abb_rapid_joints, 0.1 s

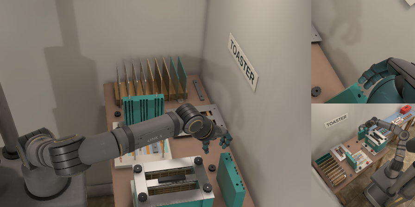R joints 66 54 85 86 -54 48 2, 588 -64 176, 4 3 -100, 96 28 5, 43, tips 12 11 104, 18 67 105, 3 67 105. Torso joints 531. Base. Camera 275 -780 1009, 13 75 -65, 99 -17 0
MoveAbsJ [65.9,54.2,84.6,86.3,-54.0,48.0,1.8], vmax, fine, tool0;
g_MoveTo 43.1;
Set_thumb [12.2,11.2,104.4];
Set_index [18.0,66.5,105.2];
Set_middle [3.0,67.2,105.3];
Set_torso [531.3];
Set_base [0.0,0.0,0.0];

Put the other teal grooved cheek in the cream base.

MoveAbsJ [57.6,54.1,74.7,72.6,-56.2,51.0,8.3], vmax, fine, tool0;
g_MoveTo 43.7;
Set_thumb [12.4,10.8,104.4];
Set_index [18.0,66.6,105.2];
Set_middle [3.1,67.5,105.3];
Set_base [-0.1,0.1,0.0];
